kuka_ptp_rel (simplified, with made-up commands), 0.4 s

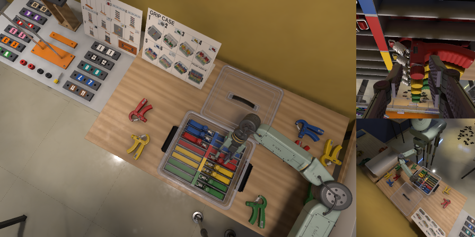R joints 9 105 -98 88 -40 89 72, 551 331 116, -57 4 -82, 2 -100 -6, 36. Torso joints 606. Base. Camera 404 497 1090, 22 12 -97, 47 -88 0

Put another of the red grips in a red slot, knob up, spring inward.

PTP_REL {A1 -13.31, A2 2.00, A3 2.74, A4 -13.15, A5 -2.41, A6 3.23, A7 -5.14}
